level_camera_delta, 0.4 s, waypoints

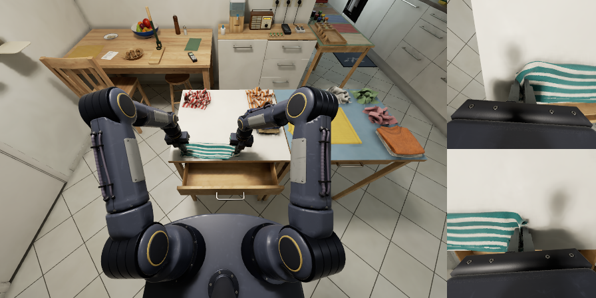R 76 738 484, -13 99 0, 99 13 -3, 6. L -217 738 494, 12 99 0, 99 -12 -3, 7. Base. Head 0 56. Camera 1572, 0 83 56, 100 0 0

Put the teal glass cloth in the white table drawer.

R499492499500500500495 L502492498500500500501 B500500500
